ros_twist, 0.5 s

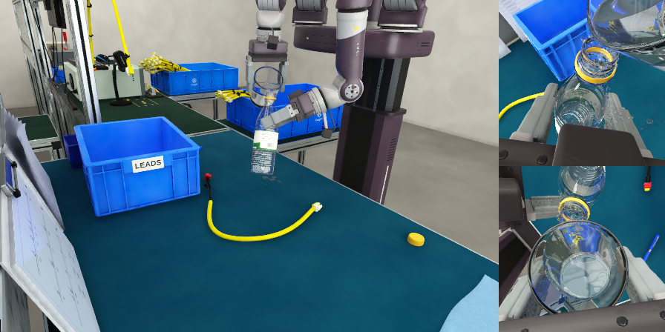R 450 70 254, -4 -7 -100, 94 -34 -1, 81. L 490 141 172, 75 -48 -46, -65 -65 -38, 57. Camera 1021 817 425, -53 -75 -40, -83 56 3

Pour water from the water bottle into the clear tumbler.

right_twist: {linear: {x: 0.000, y: 0.000, z: 0.000}, angular: {x: 0.00, y: 0.00, z: 0.00}}
right_gripper: {position: 0.071}
left_twist: {linear: {x: 0.000, y: 0.000, z: 0.000}, angular: {x: 0.00, y: 0.00, z: 0.00}}
left_gripper: {position: 0.045}
